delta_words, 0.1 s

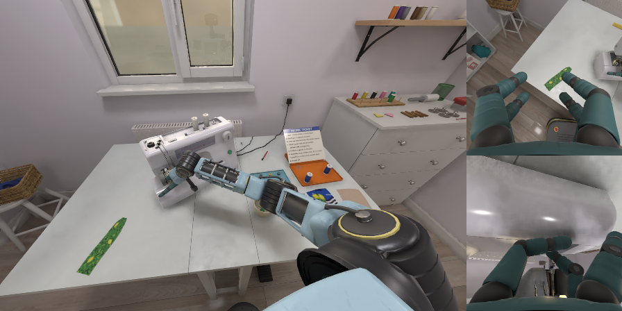R -254 535 467, -48 79 38, -63 0 -78, 51, tips 18 25 104, 19 92 115, -19 9 131, -19 -30 131. L -477 294 98, -41 77 50, 77 0 63, 51, tips 19 34 131, 19 -33 131, -19 -33 131, -19 33 131. Base. Head -34 40. Camera 1373, 0 65 76, 100 0 0

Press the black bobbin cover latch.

R right 6 down 3 away 4 tipaway 0 close 1t500500500i500500500m500500501r500500501 L right 0 tipaway 0 close 1t500500500i500499500m500500500r500500500
